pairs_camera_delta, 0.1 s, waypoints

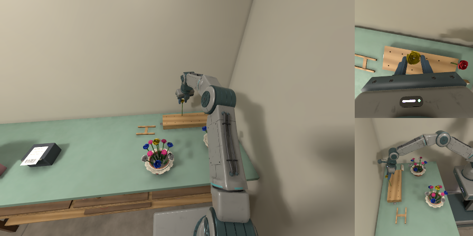R 37 -118 973, -12 48 87, 94 -24 26, 36. Base. Camera 736, 0 -75 -67

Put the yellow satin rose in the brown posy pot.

position x=+6 y=-47 z=-52 grip=-6 | base forward=+0 left=+0 turn_left=+0.0
